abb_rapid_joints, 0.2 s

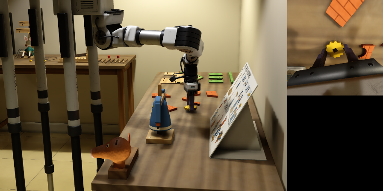R joints 25 93 -114 122 -101 69 -97, 566 209 25, 0 -1 -100, -26 97 -1, 56. Torso joints 665. Base. Camera 704 -1696 594, -18 95 -26, 98 18 -2
MoveAbsJ [25.2,92.5,-113.8,122.0,-101.0,68.9,-96.5], vmax, fine, tool0;
g_MoveTo 55.7;
Set_torso [664.7];
Set_base [0.0,0.0,0.0];

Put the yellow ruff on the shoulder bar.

MoveAbsJ [25.9,94.7,-111.2,123.4,-98.0,70.1,-96.9], vmax, fine, tool0;
g_MoveTo 52.7;
Set_base [-0.1,0.0,0.0];
